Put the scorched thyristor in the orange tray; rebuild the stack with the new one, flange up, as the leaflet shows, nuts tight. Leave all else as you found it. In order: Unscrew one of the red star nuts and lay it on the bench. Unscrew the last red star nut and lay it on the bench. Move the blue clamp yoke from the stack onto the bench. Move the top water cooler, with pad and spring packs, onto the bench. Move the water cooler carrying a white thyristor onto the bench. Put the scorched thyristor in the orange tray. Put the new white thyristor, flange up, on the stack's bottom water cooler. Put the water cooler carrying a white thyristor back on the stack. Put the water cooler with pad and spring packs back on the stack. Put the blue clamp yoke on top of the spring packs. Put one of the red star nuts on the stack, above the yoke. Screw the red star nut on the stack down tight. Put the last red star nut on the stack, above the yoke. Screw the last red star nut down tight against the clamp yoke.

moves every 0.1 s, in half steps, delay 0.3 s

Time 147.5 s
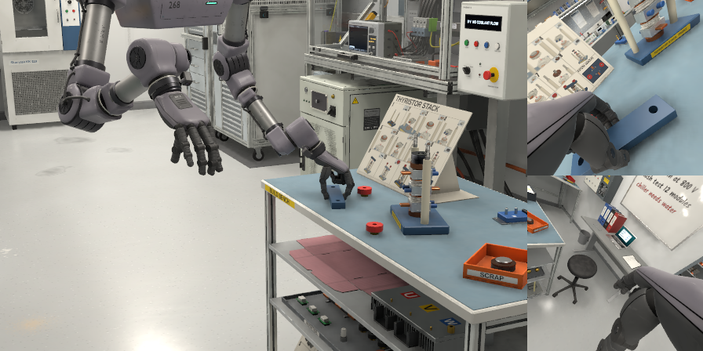C515 R467590609500600500571500430096t515488623i526605624m505606625r484606622l460602603e398575679 L553664807500600500400500498037t515481625i523428625m505428625r489460566l473462560e475568843

Lt504461485i498521494m500520492r500500497l500500498
Lr500500497l500500498
Lr500500497l500500498
Lr500499497l500500498
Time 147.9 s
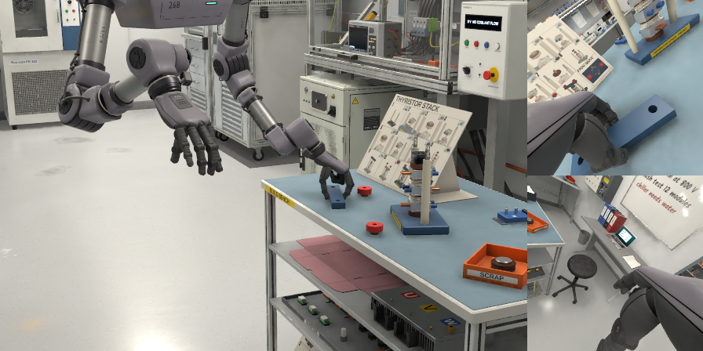C515 R467590609500600500571500430096t515488623i526605624m505606625r484606622l460602603e398575679 L553665807500600500400500498034t515478624i523429625m505429625r489460563l473462557e474568843

L502498501
L502488501r500499498l500499498
L502474499
L510448486r500499498l500499498
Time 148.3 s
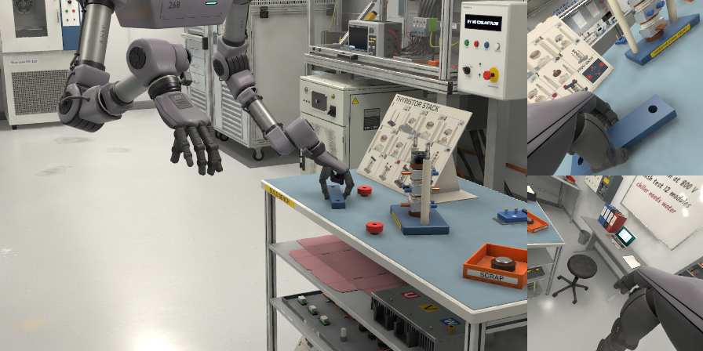C515 R467590608500600500571500430096t515488623i526605624m505606625r484606622l460602603e398575679 L553664807500600500400500498034t515478624i523430625m505429625r488459558l473462554e475568843

L522428471
L534416451
L539416438t506461485r500499499l500499499
L541420430
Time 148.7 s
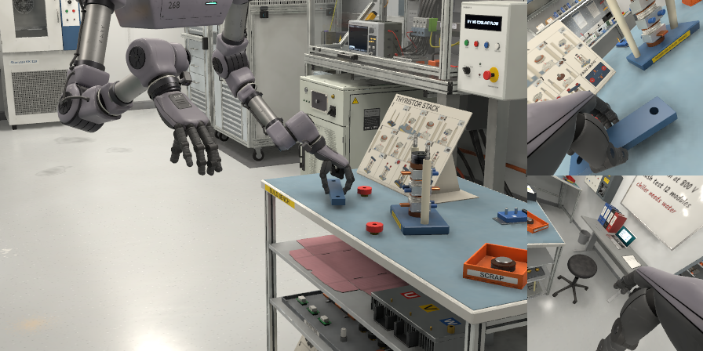C515 R466590609500600500571500430096t515488623i526605624m505606625r484606622l460602603e398575679 L554656804500600500400500498034t514478624i523430625m505429625r488458556l473461552e474566846

L544426429
L543430431
L543428431
L544426429
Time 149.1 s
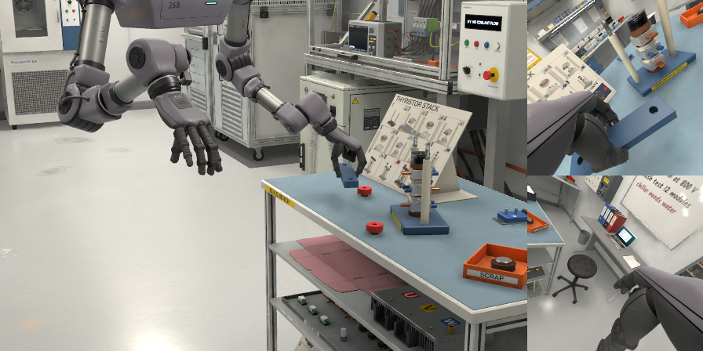C515 R466590608500600500571500430096t515488623i526605624m505606625r484606622l460602603e398575679 L562641790500600500400500498034t515478625i523430625m505430625r488457555l472460551e478570841

L544428429
L546428429
L545428431
L548428434
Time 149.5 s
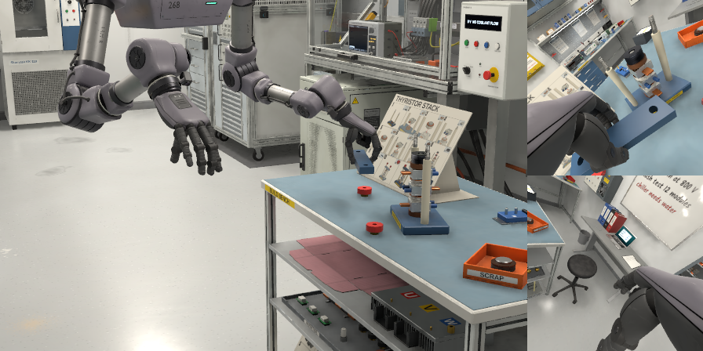C515 R466590609500600500571500430096t515488623i526605624m505606625r484606622l460602603e398575679 L571627776500600500400500498034t515478625i523430625m505430625r488457555l472460551e485577829

L552428435
L559432439
L565436443
L571442449
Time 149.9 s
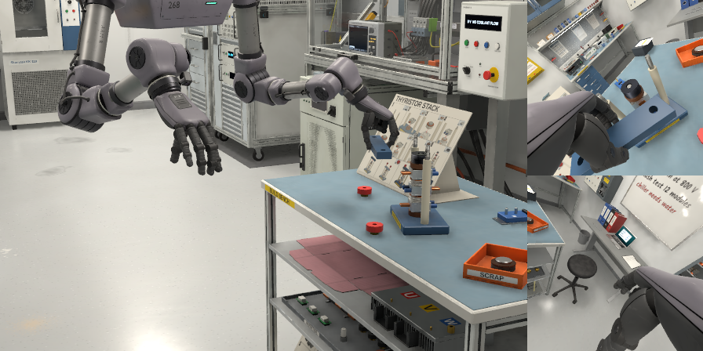C515 R466590609500600500571500430096t515488623i526605624m505606625r484606622l460602603e398575679 L580615763500600500400500498034t515478625i523430625m505430625r488457555l472460551e492581816

L574446453
L567460466
L554476477
L534494488
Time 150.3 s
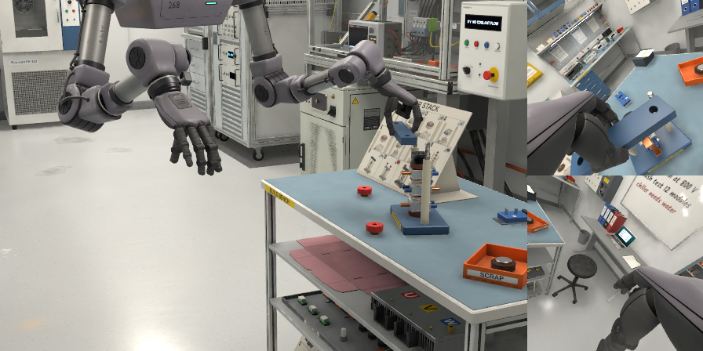C515 R466590608500600500571500430096t515488623i526605624m505606625r484606622l460602603e398575679 L596602750500600500400499499034t515478625i523430625m505430625r488457555l472460551e510581797

L519506492
L507506498
hold
hold
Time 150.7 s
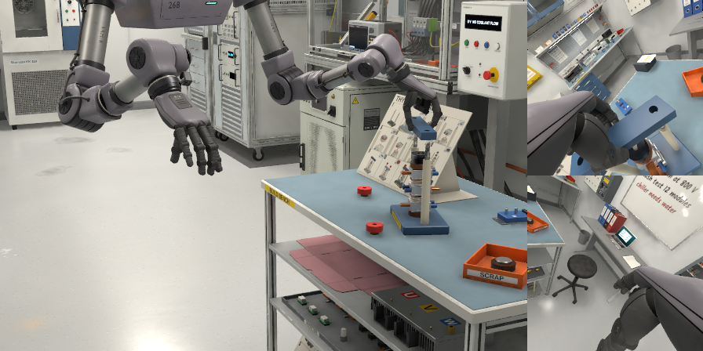C515 R467590609500600500571500430096t515488623i526605624m505606625r484606622l460602603e398575679 L604601747499600500400499499034t515478625i523430625m505430625r488457555l472460551e517579792

hold
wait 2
L504496501
L504500501498500499500
L504502501
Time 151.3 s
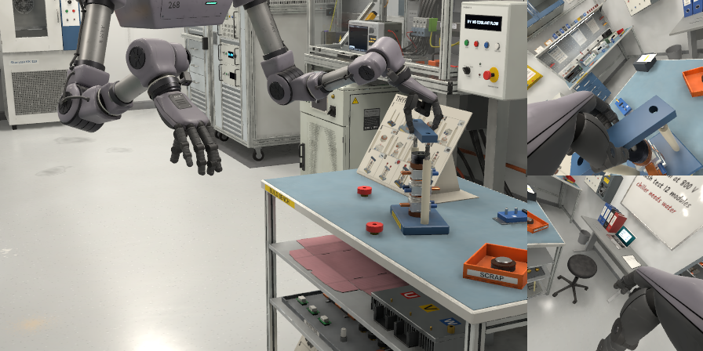C515 R466590609500600500571500430096t515488623i526605624m505606625r484606622l460602603e398575679 L604602747500600500400500499034t515478625i523430625m505430625r488457555l472460551e517579792

L504504501498500499500
L504504501498500499500
L503504503498500499500
L502502501
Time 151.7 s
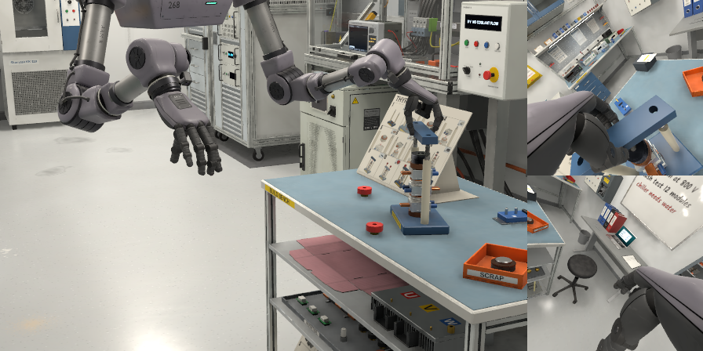C515 R466590609500600500571500430096t515488623i526605624m505606625r484606622l460602603e398575679 L604604747500600499400500499034t515478625i523430625m505430625r488457555l472460551e517579793

L502502501
L502504499
L502504501
L502502499
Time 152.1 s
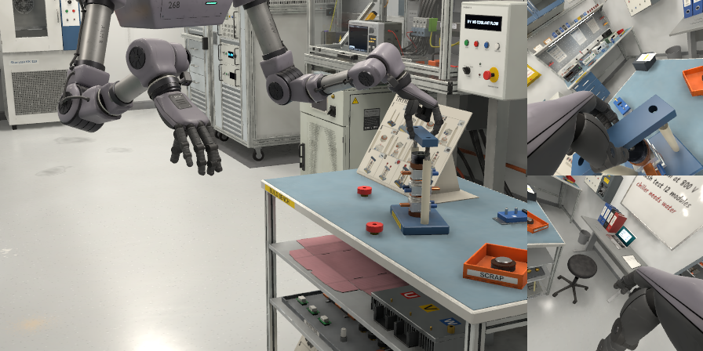C515 R466590609500600500571500430096t515488623i526605624m505606625r484606622l460602603e398575679 L604606747500600498400500499034t515478625i523430625m505430625r488457555l472460551e516579794

L502502499
L502504501
L502504501
L502504501
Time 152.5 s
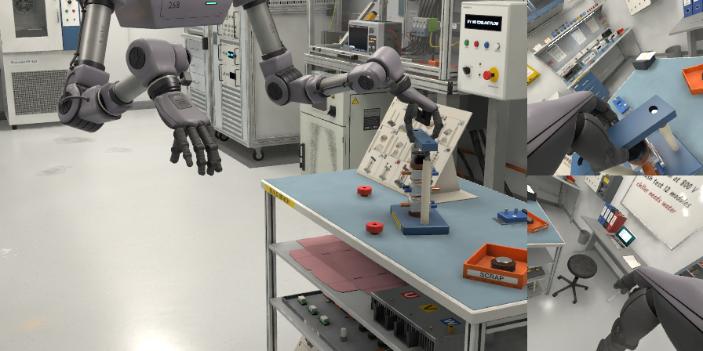C515 R466590609500600500571500430096t515488623i526605624m505606625r484606622l460602603e398575679 L604609747500600498400500499034t515478625i523430625m505430625r488457555l472460551e515579794

L502502499
L502502501
L502504501
L502504501
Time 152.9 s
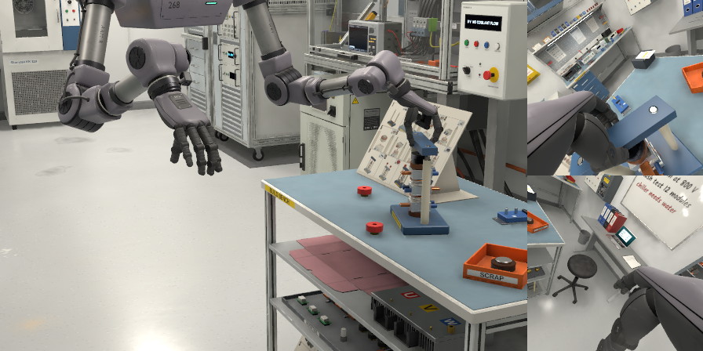C515 R466590609500600500571500430096t515488623i526605624m505606625r484606622l460602603e398575679 L604611747500600498400500499034t515478625i523430625m505430625r488457555l472460551e515580794

L502504499
L502502499t504461485m500519493
L502502501
L502502501
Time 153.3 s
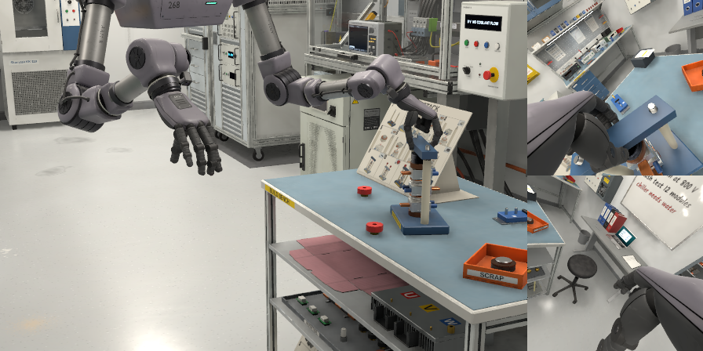C515 R466590609500600500571500430096t515488623i526605624m505606625r484606622l460602603e398575679 L604614747500600498400500499034t515478625i523430625m505430625r488457555l472460551e514580794

L504502501
L502502501
hold
L502492501
